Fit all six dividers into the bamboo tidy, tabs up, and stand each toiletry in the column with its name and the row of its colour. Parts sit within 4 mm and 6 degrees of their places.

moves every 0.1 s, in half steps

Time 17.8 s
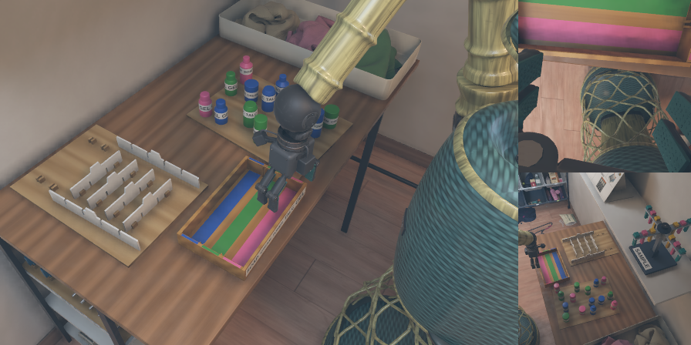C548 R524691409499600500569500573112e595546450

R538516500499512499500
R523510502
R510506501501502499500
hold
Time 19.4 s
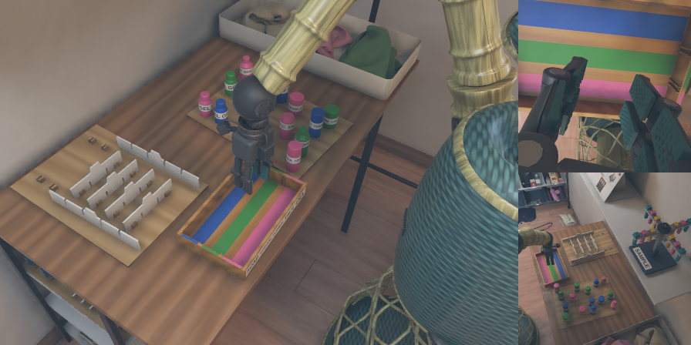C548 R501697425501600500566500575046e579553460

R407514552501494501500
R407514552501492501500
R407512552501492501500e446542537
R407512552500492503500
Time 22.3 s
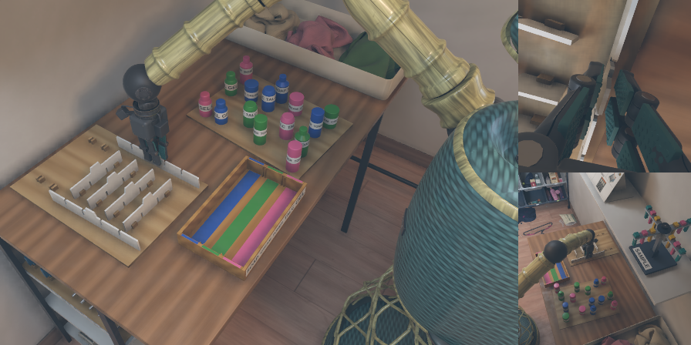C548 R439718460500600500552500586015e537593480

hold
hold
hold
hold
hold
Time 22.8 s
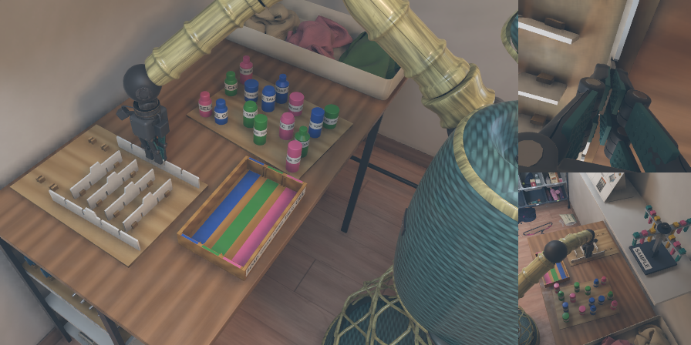C548 R439718460500600500552500586003e537593480

R499488499
R500472500
R501450501e520482508
R507436498500498500500
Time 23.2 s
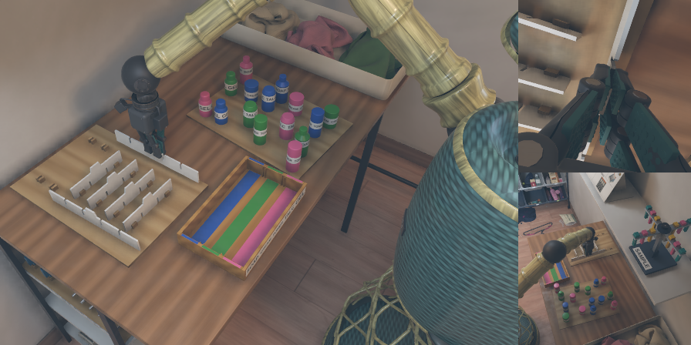C548 R439710461500600500552500586003e539590481

R521440484500486500500
R537452472500474500500
R549472466500466500500
R554490466499464499500
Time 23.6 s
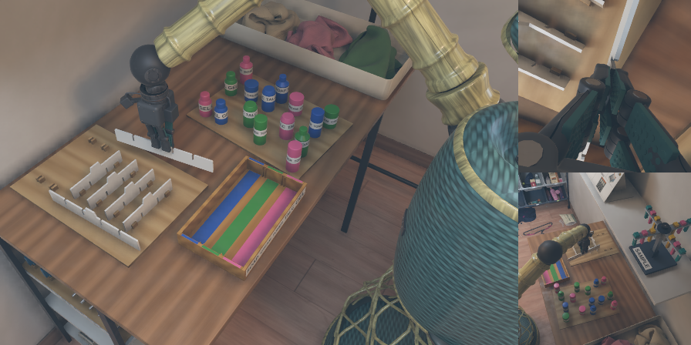C548 R447702454499600500533500594003e547583482

R556500467500464497500e526484519
R554500466500464500500e525484521
R554500463500464500500e523484516
R556498465500464500500e523486514
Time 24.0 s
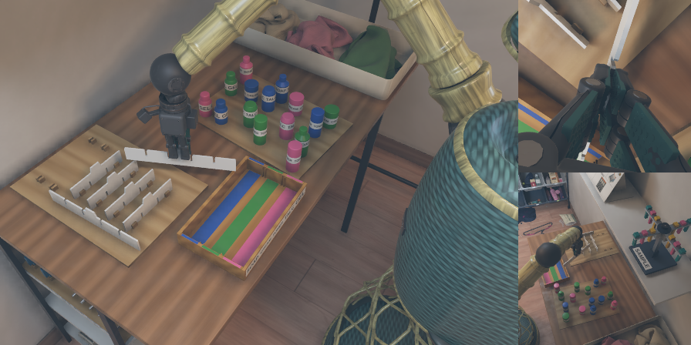C548 R459702447499600500506500600003e552579486

R556498465500464497500e523488514
R556500465500464497500e520490514
R554500463500464500500e519490512
R554498463500464500500
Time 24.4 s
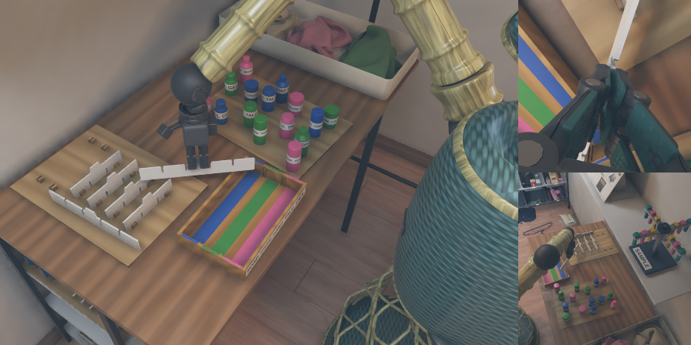C548 R471702439499600500479499598003e557576488

R553498465499464499500
R554500466499464499500
R556500465500464500500
R554498463500464500500e514496511
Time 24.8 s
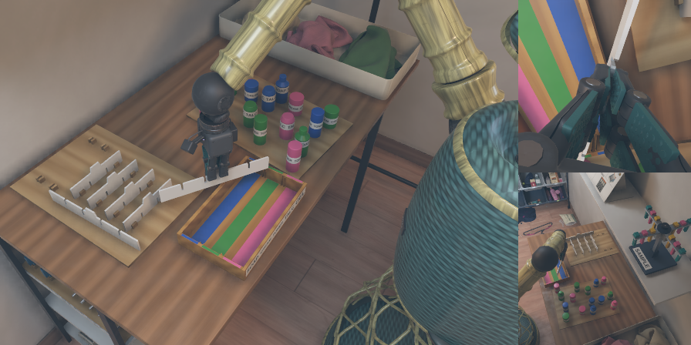C548 R483702431499600500453500588003e561574490

R554498463501462499500e512500514
R554500463500462497500
R556500465499464499500
R554498466500466500500
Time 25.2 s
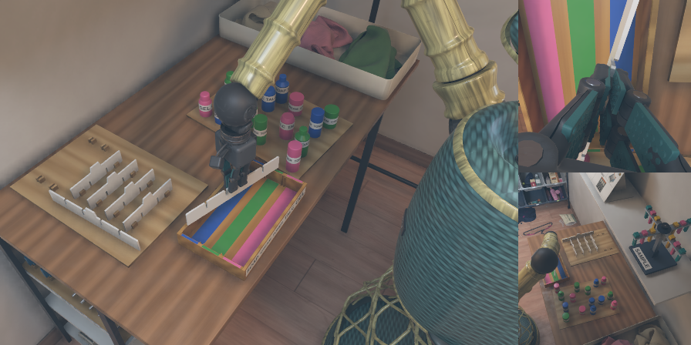C548 R495702423500600500430500572003e564573492

R551498466500466500500
R549500466499466499500e503502508
R542504471500472497500e497504506
R532508481503480497500e493504496
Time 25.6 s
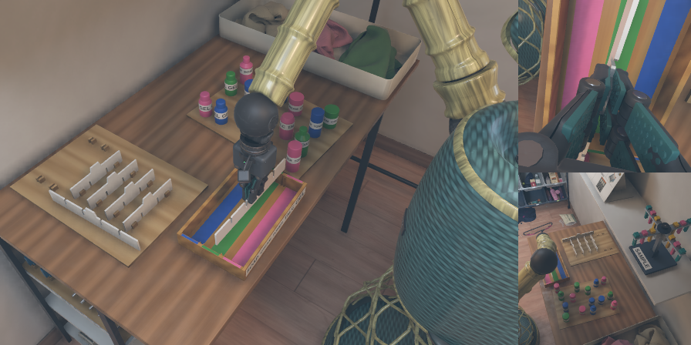C548 R505702417500600501416500554003e565572492

R518512490504488498500
R507514496506496497500
R501508499503500497500
hold
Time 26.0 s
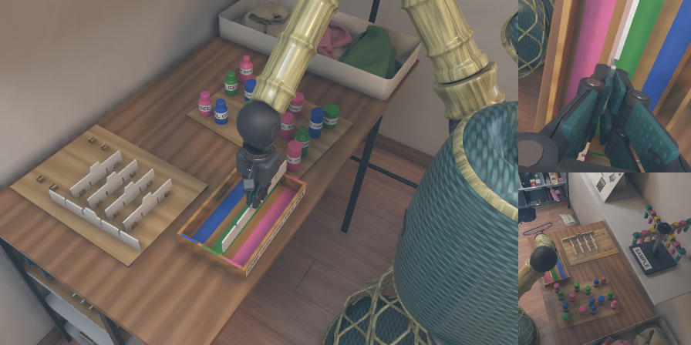C548 R506704415502600503414500551003e563573489

R500500500
hold
hold
R499508499
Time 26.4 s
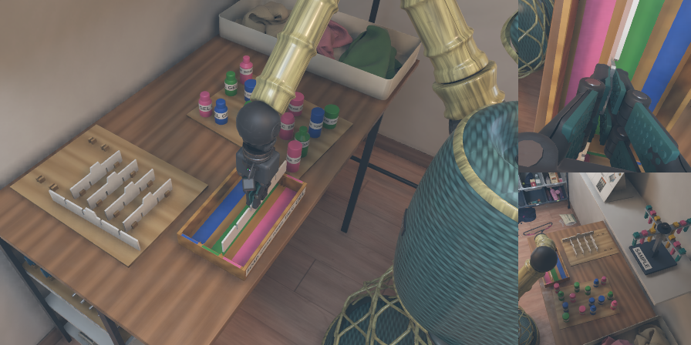C548 R506705415502600503414500551003e563573490

R499516499501498501500
R497518497
R498514496
R500512497499502501500
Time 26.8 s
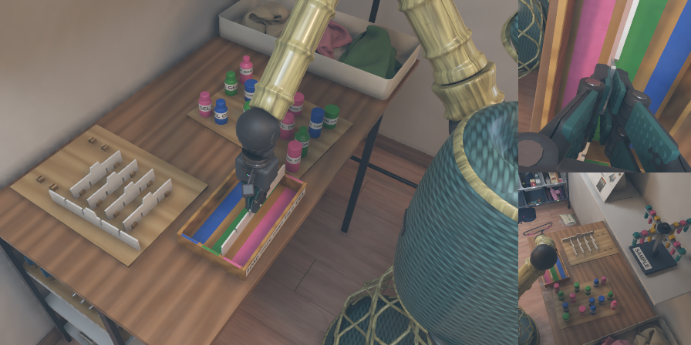C548 R506708415501600504414499550003e560573487

R500512500497500503500
R500516500494500503500
R500522500
R500530500499500501500e483512500
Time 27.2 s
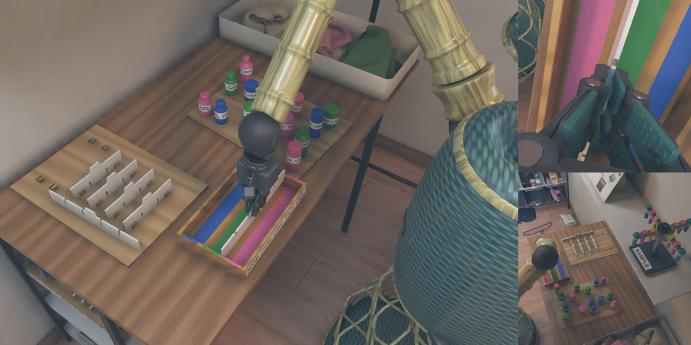C548 R506712415500600501414499551003e559575488

R500534500e482512496
R500528500e484508493
R500518500e490504493
R500508500
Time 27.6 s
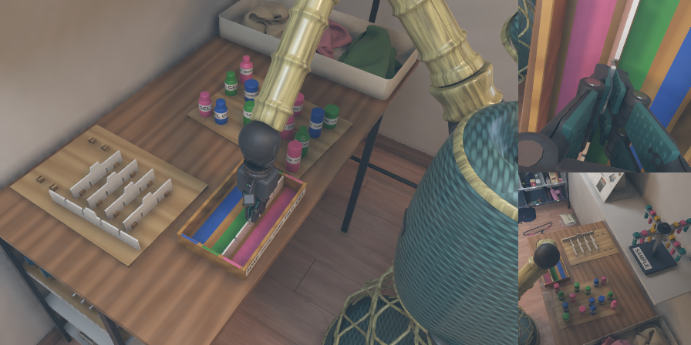C548 R506718415499600501414499551003e556577487

R501504501
hold
hold
R501504501500500500511
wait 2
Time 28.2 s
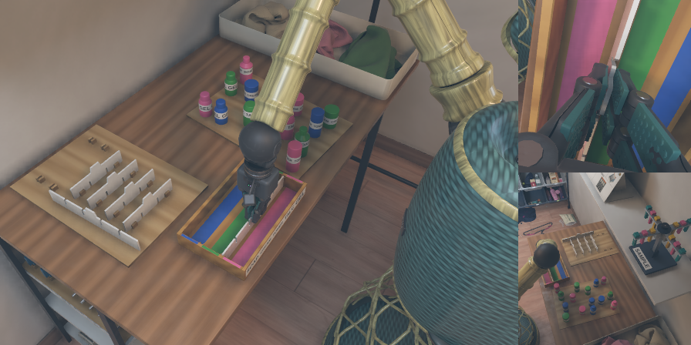C548 R506718415499600501414499551016e556577487

hold
R500490500
R500478500
R496460499500502500500
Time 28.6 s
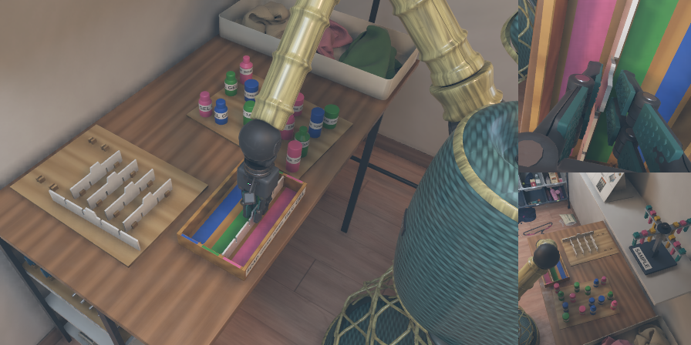C548 R506716416499600501414499551017e557576487

R487438496500506500500
R467440497500514500529
R440464496500526500500e493500493
R423490494499536499500
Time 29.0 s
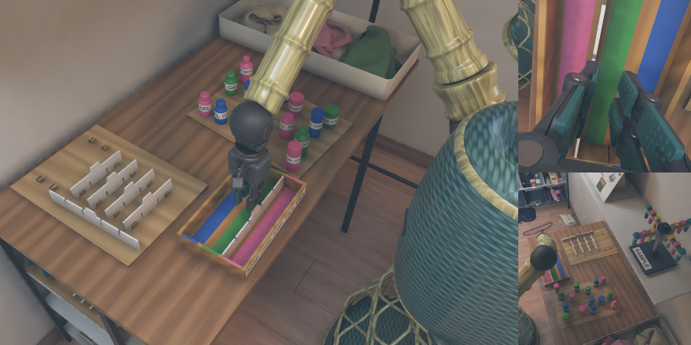C548 R499705415499600501420499560031e560574488

R416500495499538499500
R419500495500538500500
R422500495501538501500
R419502495500538503500e465516464
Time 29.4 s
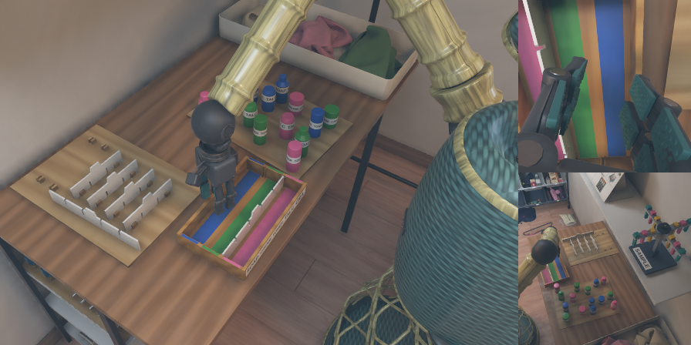C548 R481705414500600501441500580046e552576480

R418502494499536501500
R418502494500536500500
R418500494500538500500
R419500492500538503500
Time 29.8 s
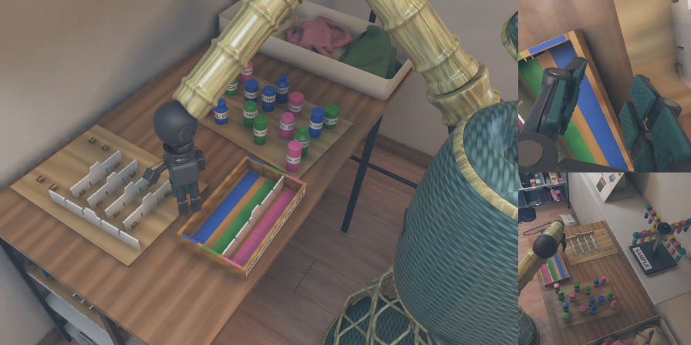C548 R463706413501600500466500594046e544581472

R421500496500536503500e464526463
R421502496500536500500e462532464
R419502495500538500500e462532461
R418502494500538503500e464532460
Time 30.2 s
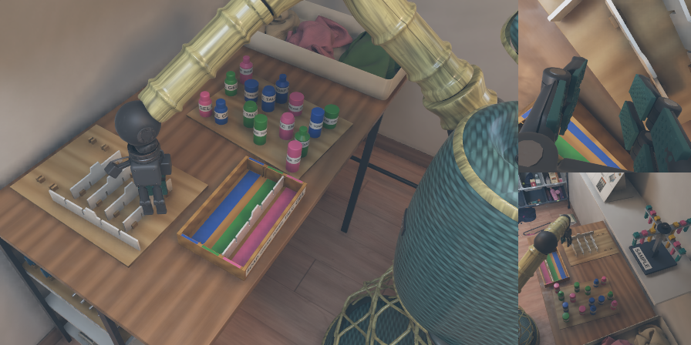C548 R445706413501600500493500600046e535588464

R421500494500536503500
R421502494499536501500
R421500496500538500500
R421502496501538501500
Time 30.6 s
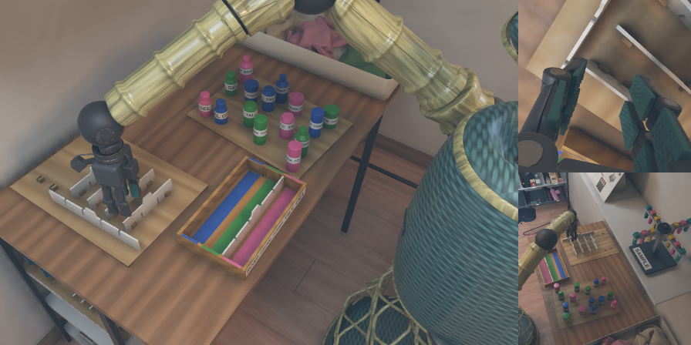C548 R427706412501600500522500598046e527596455

R422502492500536503500
R431500495500532503500e465550467
R442500497501526501500e471546475
R458502498500518500500e480538481
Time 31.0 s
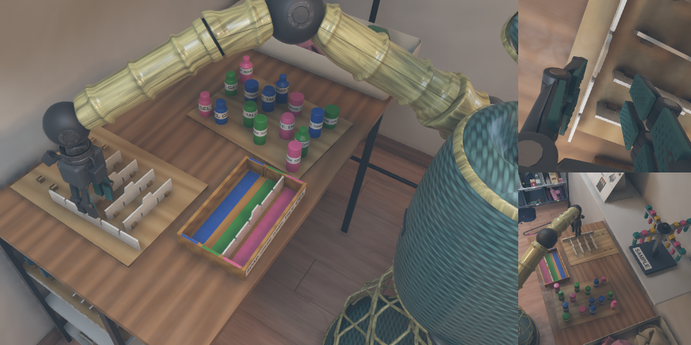C548 R412706411501600500545499590046e519607447

R474500498499512501500
R487500499500508503500
hold
hold
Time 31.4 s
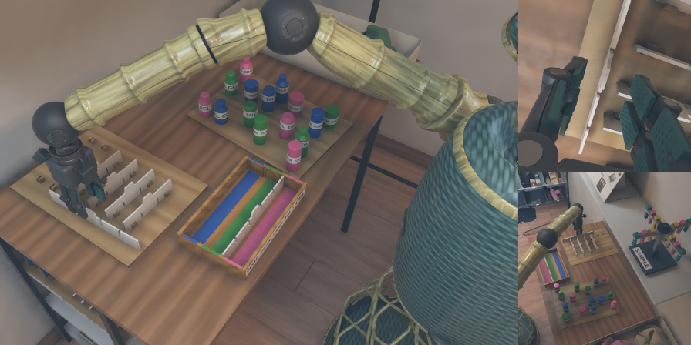C548 R408706411500600500550500586046e517610445

R500500500
hold
R500504503500500500469
R500514503
R499526501
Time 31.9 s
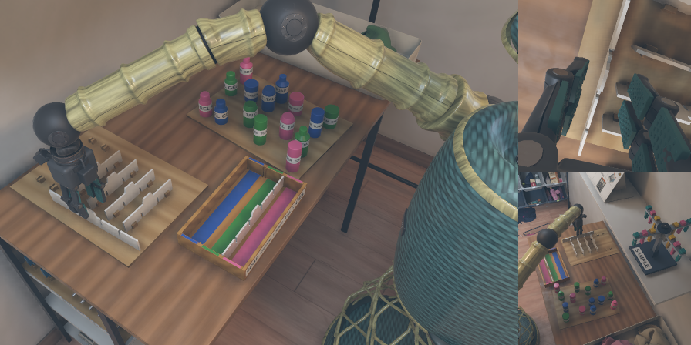C548 R408708411500600500550500586034e517611445

R499534501
R499534501
R500532500
R500526500
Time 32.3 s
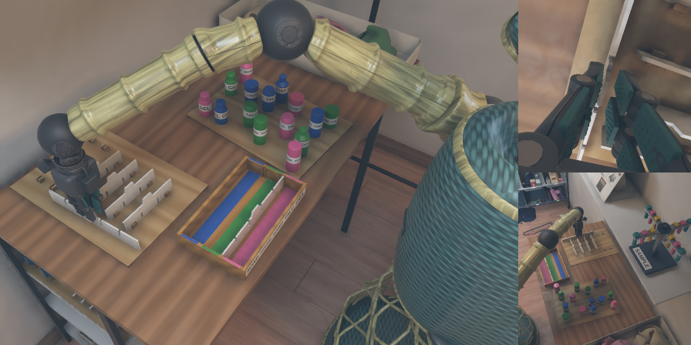C548 R408715411500600500550500586015e516614445

R500520500
R500514500
hold
R500500497
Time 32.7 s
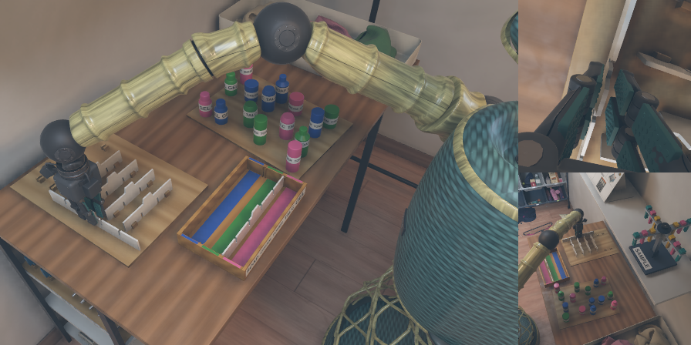C548 R408718411500600500550500586015e515616445

R500498497500500500485
hold
hold
hold
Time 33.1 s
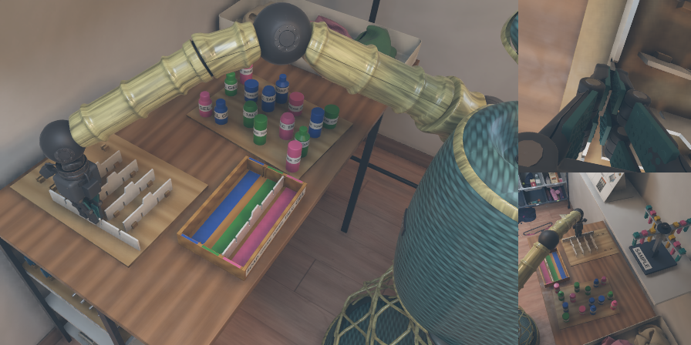C548 R408718411500600500550500586003e515616444

hold
hold
R501486499
R501470499
R507446501500496500500
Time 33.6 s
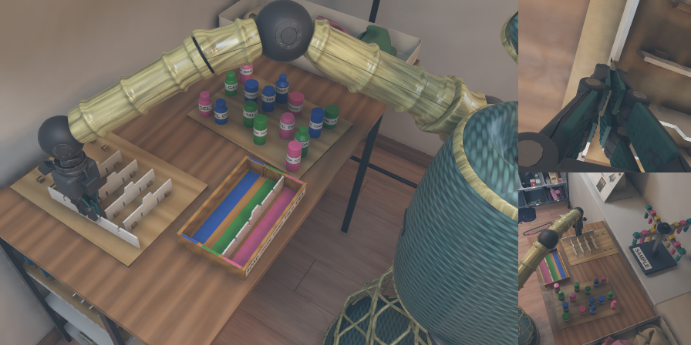C548 R408714411500600500550500587003e516614444

R516436504500492500500e519462515
R538448506500480500500e528450529
R561474508500468500500e535442539
R572488511500462500500e538442544
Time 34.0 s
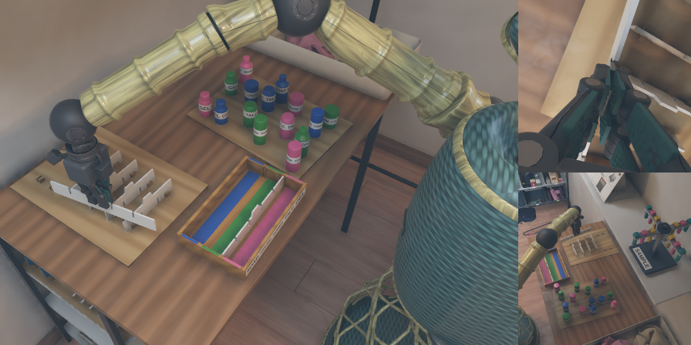C548 R418705412499600500534500594003e522603450

R572492511500462497500e537450546
R572496511500462497500e534458543
R572500511501462499500e535462544
R574498512500462500500e535464547
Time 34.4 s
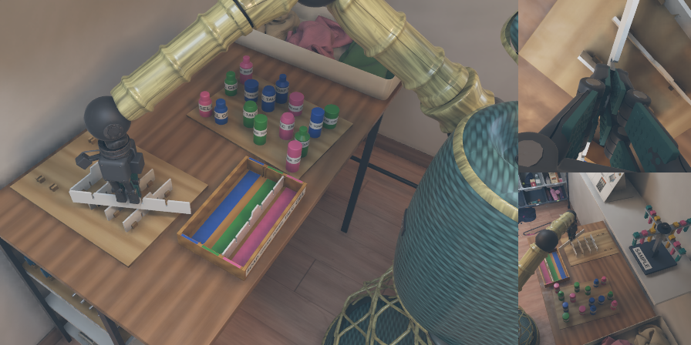C548 R434705414499600501505500600003e530593459

R571496512499462499500e535466547
R572498511500462497500e534472546
R572498511501462499500
R572498511501462499500
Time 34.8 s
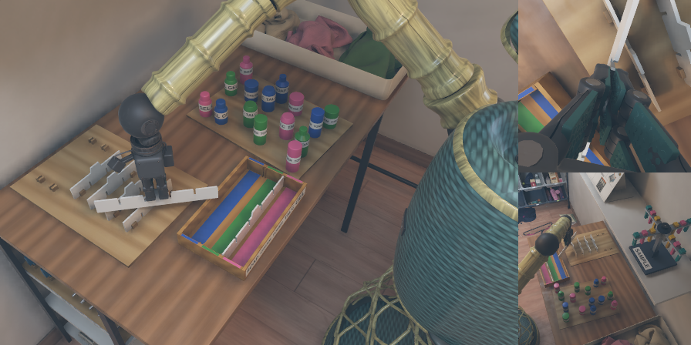C548 R450704417499600500476499597003e538586469

R572496511500462500500
R572498511499462499500
R572498511500462497500e534488549
R571498509501462499500e532490547
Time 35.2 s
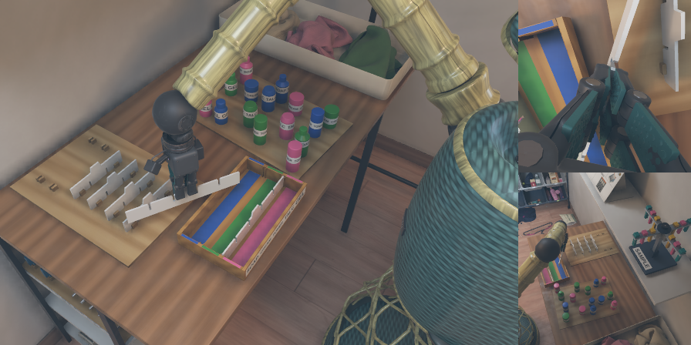C548 R466704419500600500449500586003e546581478

R571498509500462500500
R572496511500462500500
R574498512501462499500
R570498508500464497500
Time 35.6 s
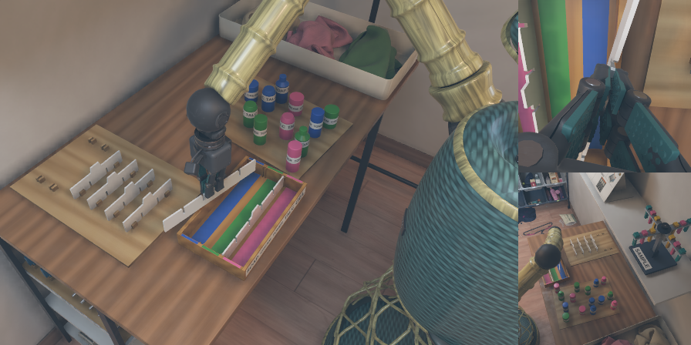C548 R482703421499600500427499568003e555578487

R567500508500466497500e528500543
R555500508501470499500
R543502507503476497500
R524504504504486496500
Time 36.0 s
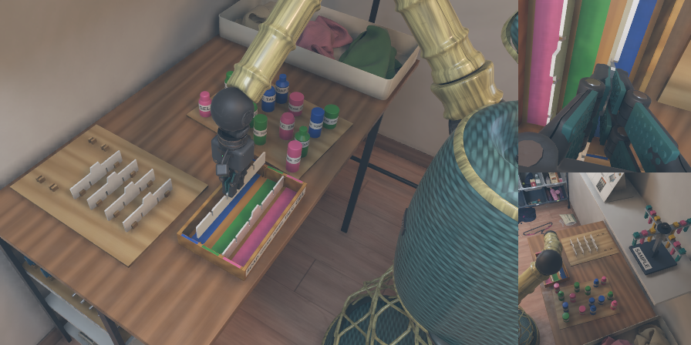C548 R493703423500600501414500551003e560577494

R510508501506496497500
R503506500504500498500
R501502499501500499500
hold
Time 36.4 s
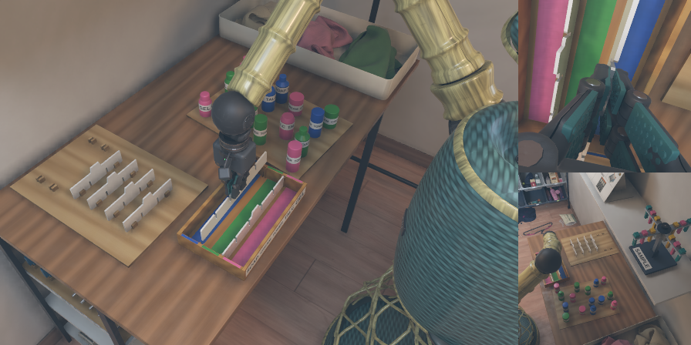C548 R494704423502600503414500551003e559577493

hold
R499498499
hold
R499498499
R499498499
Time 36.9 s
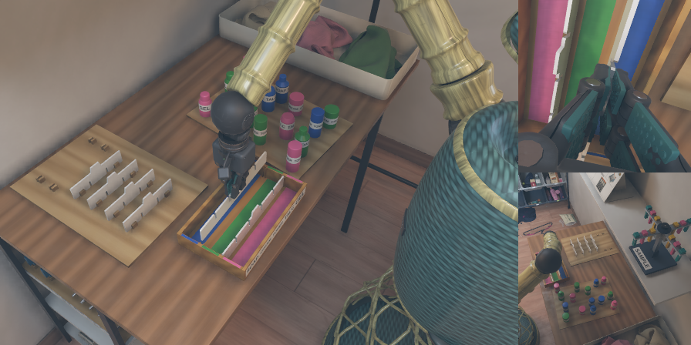C548 R493704423502600503414500551003e559577493

R500498497
hold
hold
hold
R500506500
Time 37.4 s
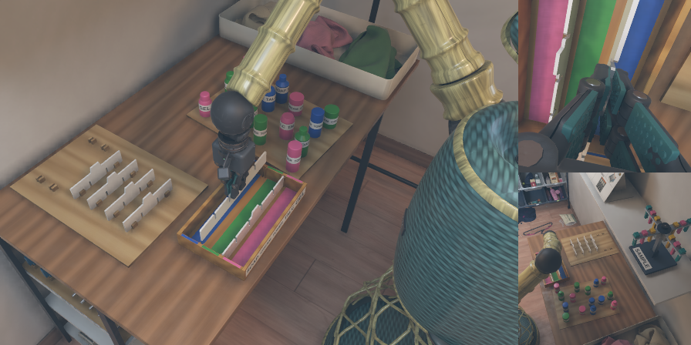C548 R493704422502600503414500551003e559577493

R499514501
R499520501
R500520500
R500512497
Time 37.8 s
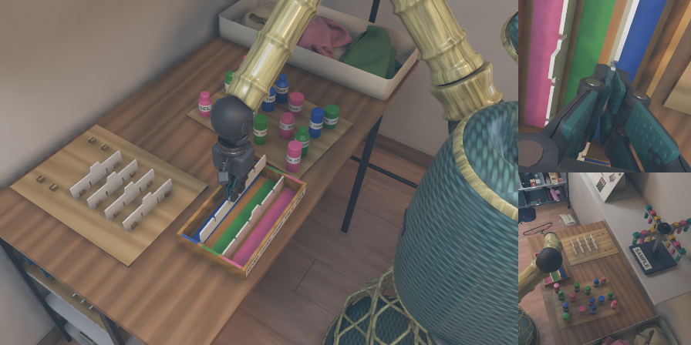C548 R493708422502600503414500551003e557578492

R498506496499500501500
R499508499497500503500
R500512500494500503500e498510517
R500520500e492514514
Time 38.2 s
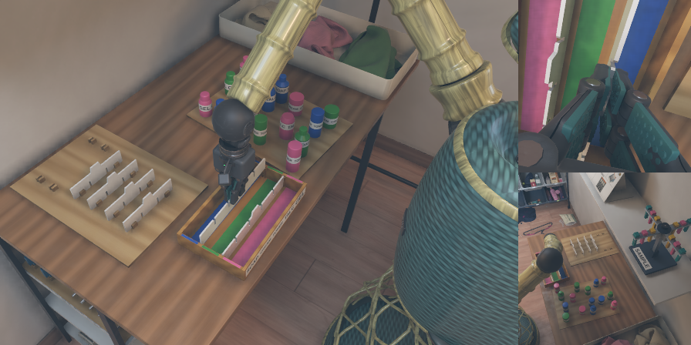C548 R493710422500600501414500551003e557579493

R500526500499500501500
R500530500499500501500
R500528500
R500524500
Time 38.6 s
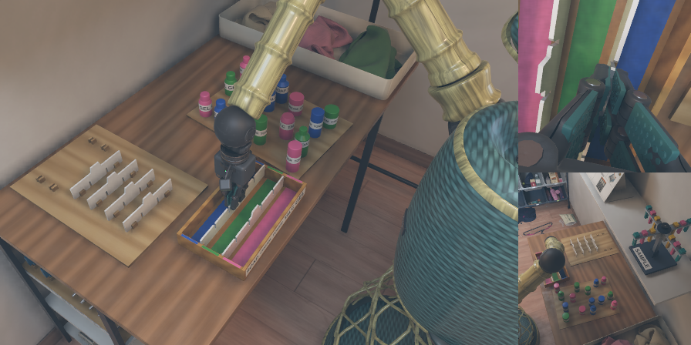C548 R493716422500600499414500551003e554582493

R500516500
R500508500
hold
hold
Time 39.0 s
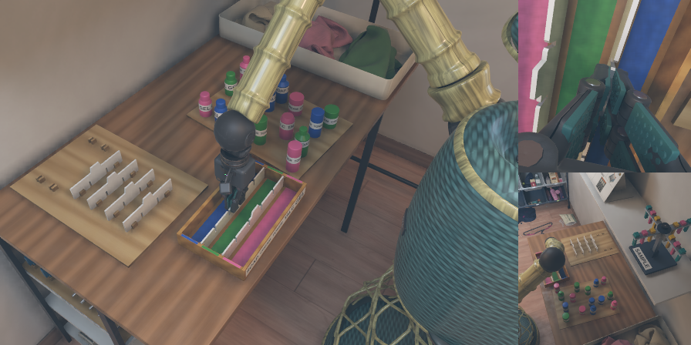C548 R493718422500600500414500551003e553582492

R500504500500500500511
hold
hold
hold
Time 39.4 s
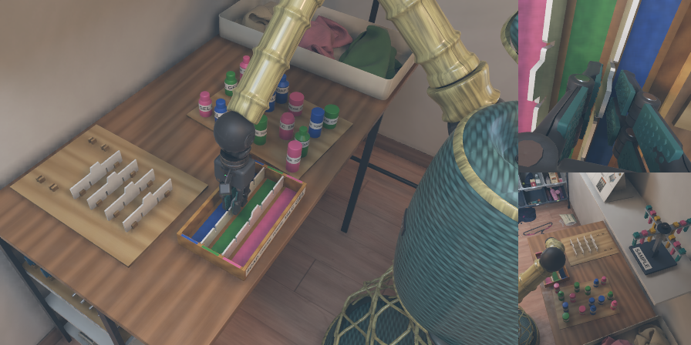C548 R493719422500600500414500551017e553582492

R500492500
R500482500
R496462499
R490442499e526488516
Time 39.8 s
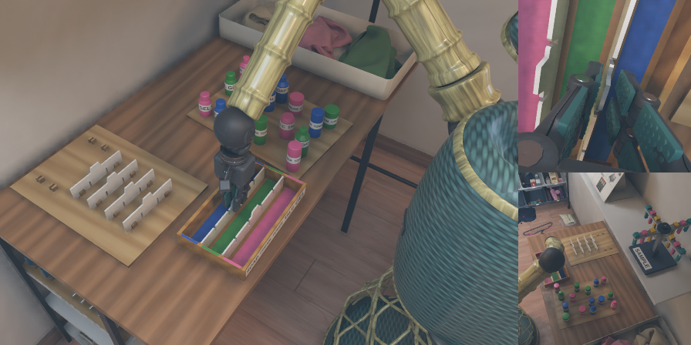C548 R493714422500600500414500551017e555581493

R469442498500500500529e513498515
R434462500500502500500
R407484500
R397498499
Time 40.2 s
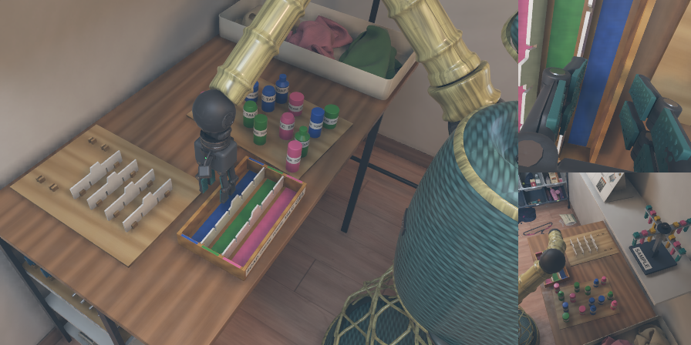C548 R480705423500600500414500552046e553583493

R398502500500502500500e446542482
R398504500e446544482
R398504500e447542475
R402504498501502501500e453542472
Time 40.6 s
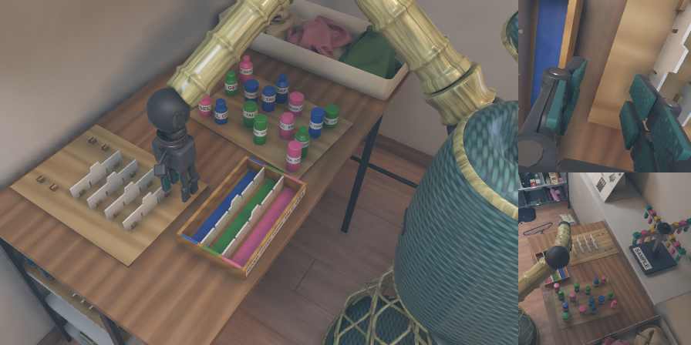C548 R458706423501600500415501552046e541592489

R414502495
R428502498500502503500
R446502499
R467502499
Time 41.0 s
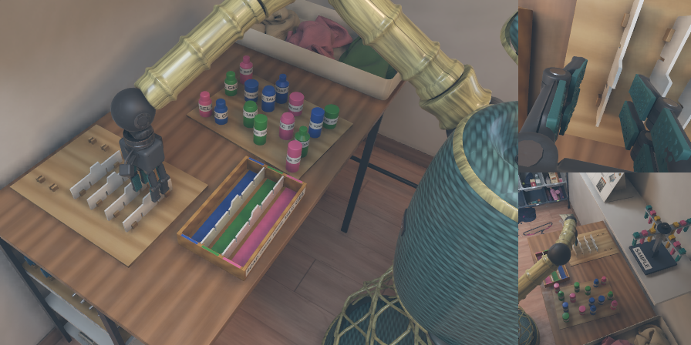C548 R442706423500600500416500553046e533599483

R484502499
R494500500
hold
hold
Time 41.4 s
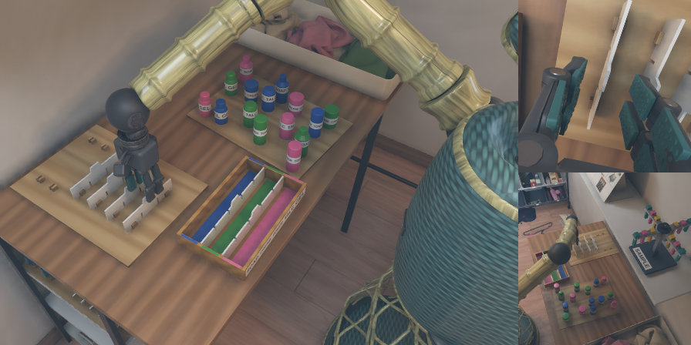C548 R440707423500600500416500553046e532600482

hold
hold
hold
R501500501
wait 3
